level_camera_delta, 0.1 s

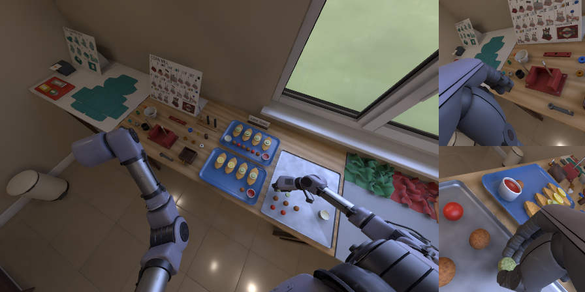R 351 884 190, 0 100 0, -98 0 22, 18, tips 15 27 125, 22 59 125, 5 61 125, -12 41 61, -27 38 55. L -340 523 270, 0 100 0, 42 0 -91, 96, tips 15 12 123, 26 -105 124, 5 -106 125, -16 -106 122, -40 -102 103. Base. Camera 913, 0 88 48, 100 0 0

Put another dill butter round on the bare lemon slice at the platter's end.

R480474512500500500485t501505499i500497499m500498499r500500500l500500500 L500500500
